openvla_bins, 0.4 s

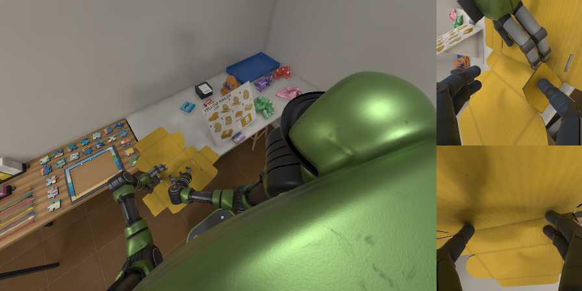R -250 175 944, -47 -13 87, -80 48 -36, 100, tips 0 -60 145, 12 58 147, -12 57 147. L -325 162 855, 57 -22 79, -41 76 51, 81, tips 0 50 145, 12 -48 146, -12 -48 147. Base. Camera 925, 0 -50 -86

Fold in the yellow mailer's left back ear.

128 128 128 128 128 128 196 128 129 128 128 128 128 128 128 128 136 114 159 131 131 126 160 128 127 128 128 128 128 128 128 128 128 128 128
